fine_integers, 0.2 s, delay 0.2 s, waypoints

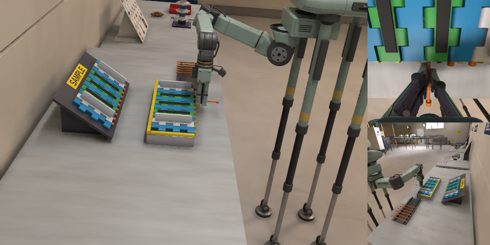R 582 276 48, 0 1 -100, -2 -100 -1, 4. Base. Camera 717 1834 769, -4 -88 -47, -100 1 7
58232,27597,4777,-31356,336,-4,402,0,0,0

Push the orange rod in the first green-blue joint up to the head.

58217,27593,4785,-31376,336,51,1800,3,-24,-1
